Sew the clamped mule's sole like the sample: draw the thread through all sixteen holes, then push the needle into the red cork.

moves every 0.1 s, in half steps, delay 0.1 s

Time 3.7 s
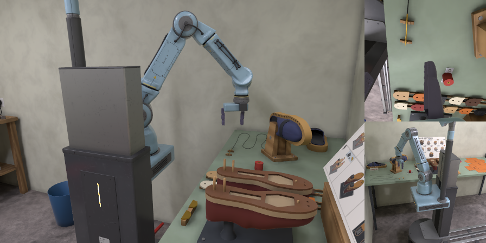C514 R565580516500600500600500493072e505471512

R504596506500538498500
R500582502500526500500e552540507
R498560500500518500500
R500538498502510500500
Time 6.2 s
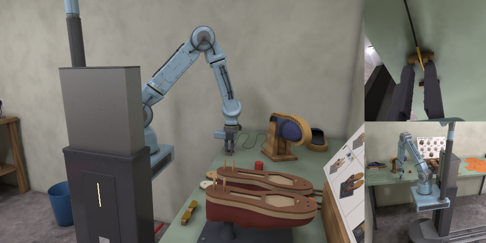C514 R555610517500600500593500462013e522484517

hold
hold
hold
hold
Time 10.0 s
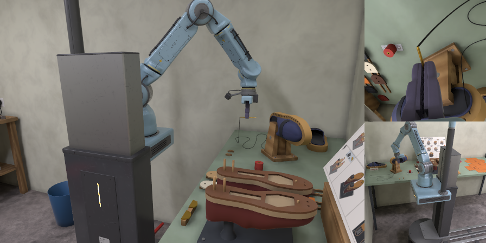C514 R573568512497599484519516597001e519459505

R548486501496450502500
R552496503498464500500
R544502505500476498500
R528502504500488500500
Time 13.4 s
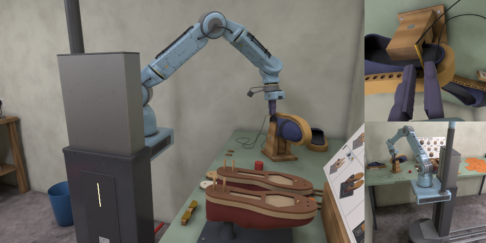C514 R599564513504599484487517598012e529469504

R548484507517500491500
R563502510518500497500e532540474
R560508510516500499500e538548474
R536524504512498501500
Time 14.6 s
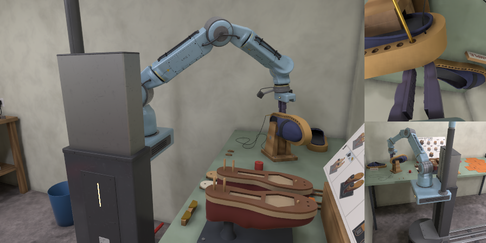C514 R611566515508600501487500599012e536478497

hold
hold
hold
hold
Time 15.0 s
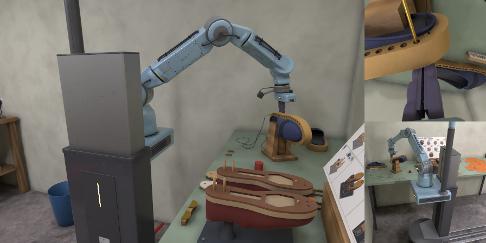C514 R611566515508600501487500599001e536478496

R502500502
R514500503
R530500504
R548502505
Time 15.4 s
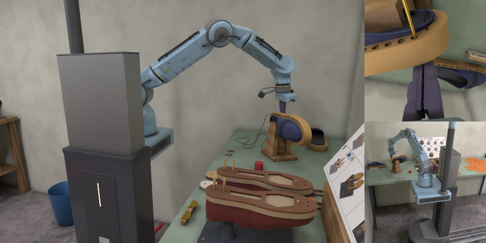C514 R614566515508600501487500599001e538481497

R558504508
R544508507
R524508502
R510504501
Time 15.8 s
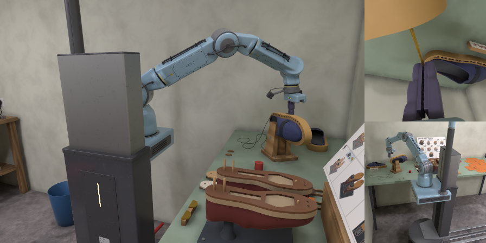C514 R623567517507600501487500599001e543489500

R502502500500500500510
R500500500500500500506
hold
hold
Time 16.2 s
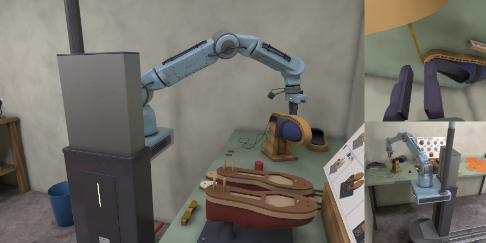C514 R623568516508600501487500599013e544490500

R498500502
R488496501500500502500
R474492500500500504500
R454494497500500506500
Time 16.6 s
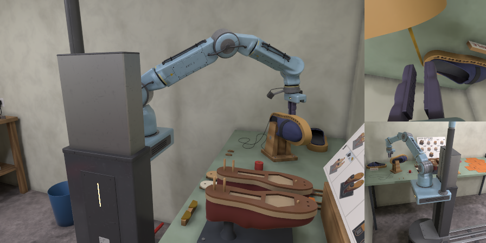C514 R622567517507600501487500599012e543489500

R444498494500500506500
R454500493500500506500
R470500492
hold
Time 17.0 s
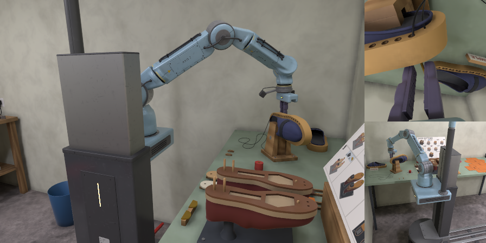C514 R612567515503600501487500599012e538482498

R496500498
R500500500498500502500
R500500500
R500500500500500500500
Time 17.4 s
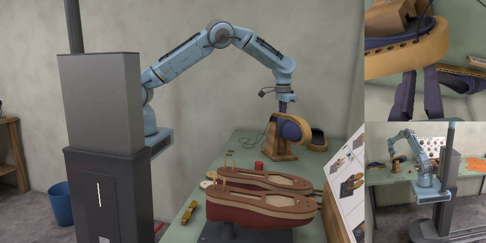C514 R611567515502600500487500599012e538480498

hold
R500500500
hold
R500500500500500500488
R500500500
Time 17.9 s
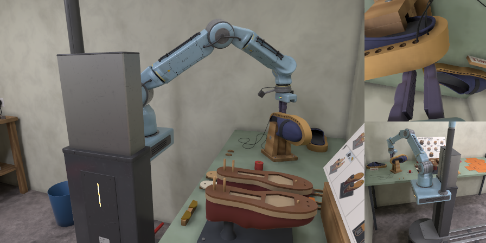C514 R611567515502600500487500599012e538480498

hold
hold
hold
hold
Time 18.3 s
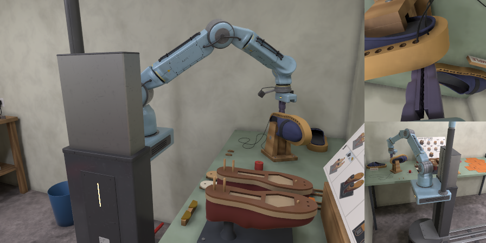C514 R611567515502600500487500599002e538480498

R504500500500500496500
R510498503503500488500
R518498503503500482500
R530496502501500482500
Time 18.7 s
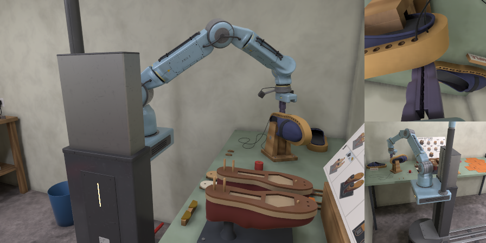C514 R612567515506600501487500599002e537480498

R532496502501510488500
R522492503500528494500
R514486503500548498500e503500522
R512480501500564500500
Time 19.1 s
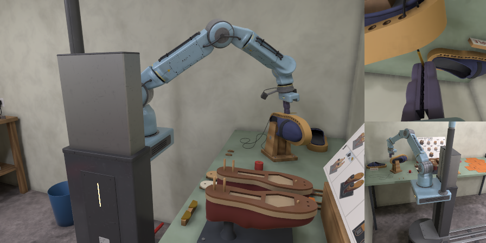C514 R617566516515599501497500600002e537480499

R514478501500576500500
R516476503500586500500
R516476501500594500500
R516482499502596500500
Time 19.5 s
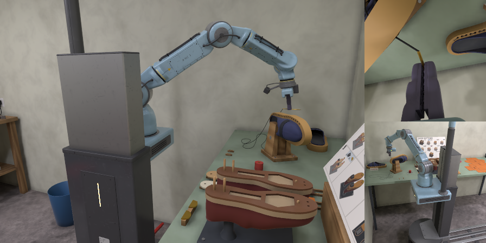C514 R620561516513599492550500587002e538481508

R514490497504594500500
R512496495504594502500
R510500495506596502500e523544509
R508502495506594500500e522542501
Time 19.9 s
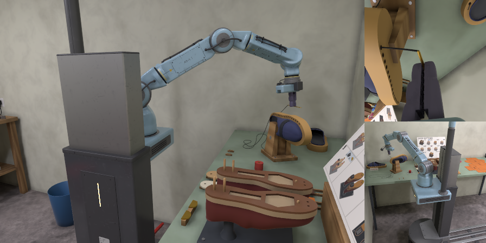C514 R623558515505599487595500532002e542488516

R506504492506592498500
R508506495506592498500
R508506495506594498500
R506508492506594496500
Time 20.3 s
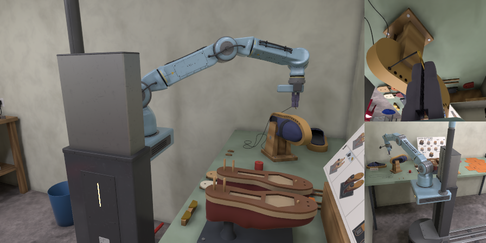C514 R625559514496599491593500462002e546496516

R504510492504592498500
R502514494500588500500
R498520496498580504500
R492524498497566510500
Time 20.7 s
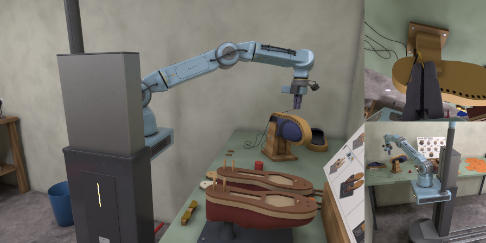C514 R626561513493600496547500412002e549502516

R488522497497544512500
R486518497497522512500
R488506499
R496502500500502502500
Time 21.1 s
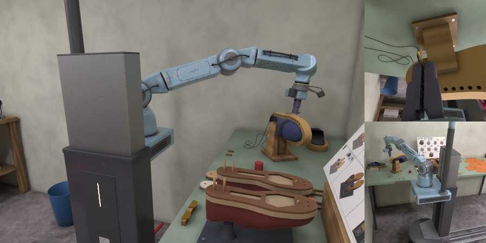C514 R624566512484599498513500401002e551508516

hold
R500500498
hold
hold
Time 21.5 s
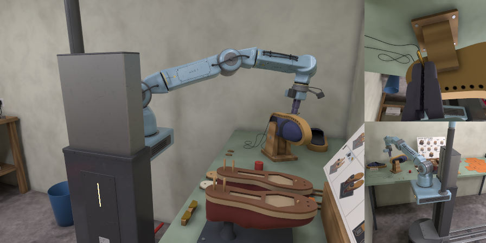C514 R623566512483599498512500401002e551508516

R492502501
R484502503500498500500
R480500503
R482500501
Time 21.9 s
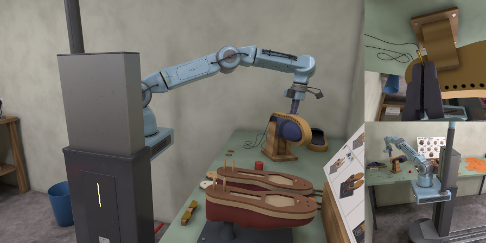C514 R621566512483599498513500401002e548502517

R490500499
hold
hold
hold
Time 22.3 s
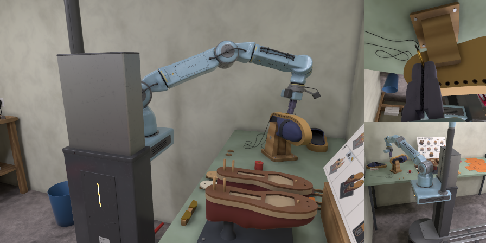C514 R619566512483599498513500401002e548500518

R484500497
R470500496e482456501
R464498496
R466500494
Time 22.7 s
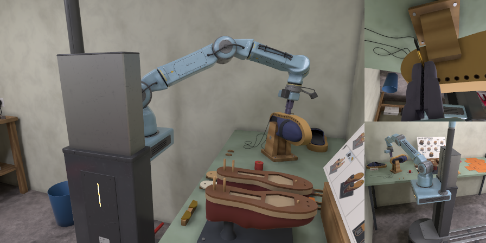C514 R615566512483599498513500401002e545495518

R476500497
R488498499
hold
R500500500500500500510
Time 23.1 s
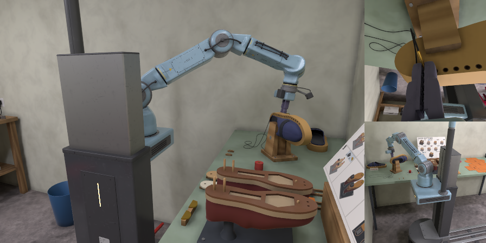C514 R611566511483599498513500401002e542489519

R500500500500500500506
hold
hold
R502496500
